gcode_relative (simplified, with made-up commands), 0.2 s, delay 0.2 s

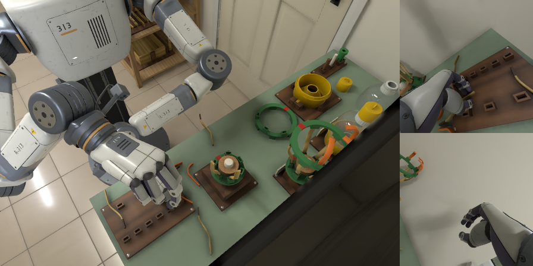R 674 -86 355, 57 -1 -82, 72 49 49, 16, tips 15 31 125, 24 62 125, 7 63 125, -10 41 66, -21 39 60. L 533 -63 16, 3 1 -100, -99 -16 -4, 17, tips 15 -31 124, 24 -63 125, 7 -63 125, -10 -40 66, -22 -39 59. Base. Camera 836 -132 812, -43 32 -85, 60 80 0

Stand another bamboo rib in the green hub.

T1 G91 G1 X0.0 Y0.0 Z0.0 A0.0 B0.0 C0.0 S16.6
T2 G91 G1 X0.0 Y0.0 Z0.0 A0.0 B0.0 C0.0 S5.9
T2 M100 (thumb) 0.3 -1.5 -0.3
T2 M100 (index) 0.0 1.3 0.0
T2 M100 (middle) 0.0 2.1 0.1
